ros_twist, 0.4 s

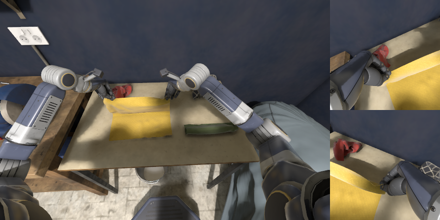R 580 -39 944, -3 37 -93, 100 0 -4, 0, tips 13 40 125, 20 49 125, 4 49 126, -13 47 121, -28 49 109. L 575 227 957, -3 -31 -95, -100 -1 4, 0, tips 15 -43 123, 23 -47 125, 4 -48 126, -13 -47 122, -28 -49 109. Base. Head -3 50. Camera 111 -3 1403, 64 -4 -77, -5 -100 0

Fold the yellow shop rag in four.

right_twist: {linear: {x: -0.081, y: -0.004, z: -0.058}, angular: {x: -0.02, y: -0.43, z: 0.00}}
right_gripper: {position: 0.000}
right_thumb: {thumb_x: 0.000, thumb_y: 0.000, thumb_z: 0.000}
right_index: {index_x: 0.000, index_y: 0.000, index_z: 0.000}
right_middle: {middle_x: 0.000, middle_y: 0.000, middle_z: 0.000}
right_ring: {ring_x: 0.000, ring_y: 0.000, ring_z: 0.000}
right_little: {little_x: 0.000, little_y: 0.000, little_z: 0.000}
left_twist: {linear: {x: -0.093, y: -0.001, z: -0.062}, angular: {x: 0.02, y: -0.44, z: 0.00}}
left_gripper: {position: 0.000}
left_thumb: {thumb_x: 0.000, thumb_y: 0.000, thumb_z: 0.000}
left_index: {index_x: 0.000, index_y: 0.000, index_z: 0.000}
left_middle: {middle_x: 0.000, middle_y: 0.000, middle_z: 0.000}
left_ring: {ring_x: 0.000, ring_y: 0.000, ring_z: 0.000}
left_little: {little_x: 0.000, little_y: 0.000, little_z: 0.000}
cmd_vel: {linear: {x: 0.000, y: 0.000}, angular: {z: 0.000}}
head: {pan: 0.00, tilt: 0.00}
